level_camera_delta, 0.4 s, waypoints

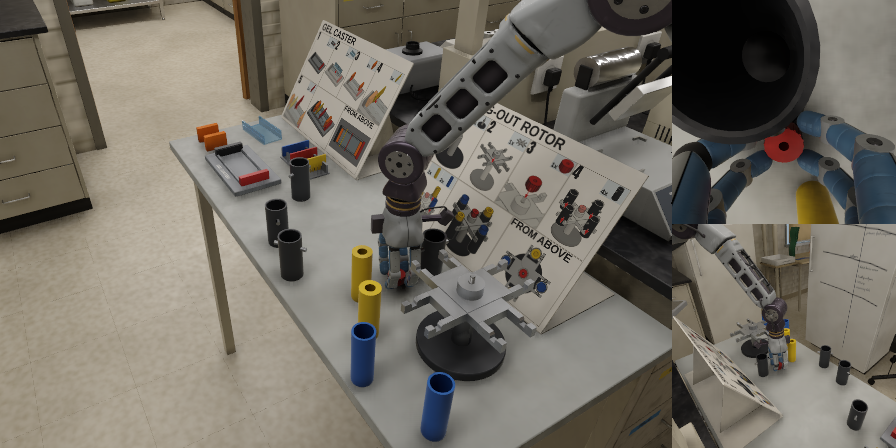R 111 658 761, 0 100 0, 15 0 -99, 20, tips 18 -18 147, 18 19 147, -18 19 147, -18 -18 147. Base. Camera 680, 0 58 81, 100 0 0

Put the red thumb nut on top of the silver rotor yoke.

R500503500500500500480t500513497i500486496m500485496r500514496 B500500500
